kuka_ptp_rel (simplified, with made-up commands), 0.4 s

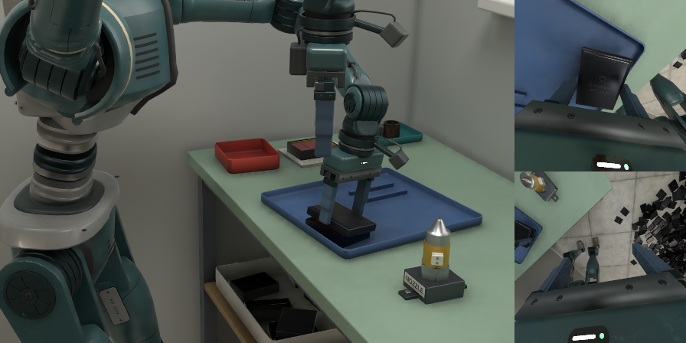R joints -23 135 28 111 -52 75 -144, 401 -283 1172, 0 0 -100, 0 -100 0, 110. L joints 87 23 -112 87 98 -69 -164, 446 90 898, -16 -2 -99, -70 -71 13, 75. Torso joints 472. Base. Camera 383 -1337 1514, -6 93 -35, 100 7 1

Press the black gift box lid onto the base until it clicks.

R: PTP_REL {A1 -0.41, A2 0.32, A3 0.20, A4 -0.48, A5 0.19, A6 0.06, A7 -0.16}
L: PTP_REL {A1 2.25, A2 0.84, A3 -4.75, A4 6.79, A5 -10.29, A6 6.39, A7 8.80}
L: GRIP(72.8)
SET_torso({t1 -0.8})
